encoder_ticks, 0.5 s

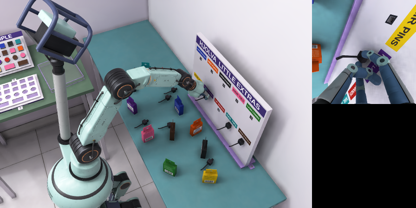R joints -7 19 91 -11 23 15, 643 58 998, 61 1 -79, 79 0 61, 27, tips 0 28 102, 16 -7 148, -18 -6 148. Torso joints 185. Base. Camera -35 -839 2231, 26 59 -76, 91 -42 -2
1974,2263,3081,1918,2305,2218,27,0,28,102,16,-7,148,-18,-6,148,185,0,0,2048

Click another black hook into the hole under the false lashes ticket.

1973,2250,3121,1897,2274,2239,10,0,28,102,5,5,148,-5,5,148,185,0,0,2048
